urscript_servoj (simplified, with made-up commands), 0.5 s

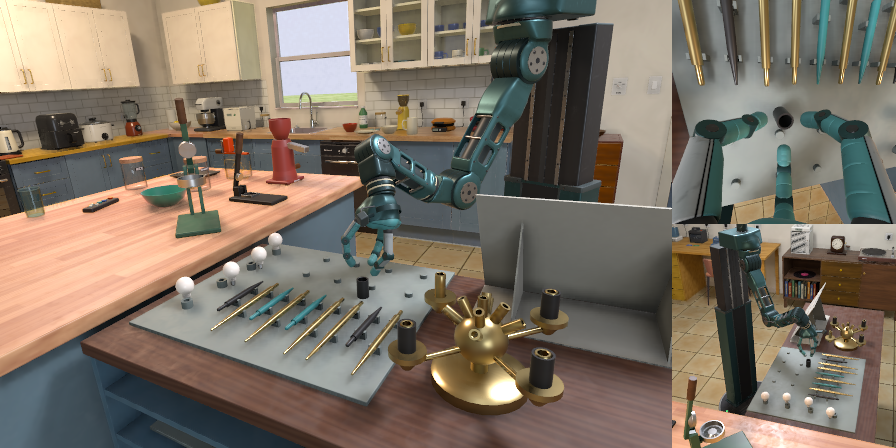R joints 9 26 98 36 -110 96, 552 -33 95, 23 -15 -96, -8 -99 13, 45, tips 0 -31 152, 27 16 152, -27 15 152. Torso joints 743. Base. Camera 1100 657 481, -54 -78 -31, -81 58 -6
servoj([0.1645, 0.4609, 1.7086, 0.6309, -1.9273, 1.6837])
rq_move(177)
set_thumb([0.000, -0.031, 0.152])
set_index([0.027, 0.016, 0.152])
set_middle([-0.027, 0.015, 0.152])
set_torso([0.743])
set_base([0.000, 0.000, 0.0000])

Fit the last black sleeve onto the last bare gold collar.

servoj([0.2393, 0.5635, 1.4548, 0.7190, -1.8274, 1.9611])
rq_move(176)
set_middle([-0.027, 0.016, 0.152])
set_base([0.000, 0.000, -0.0003])
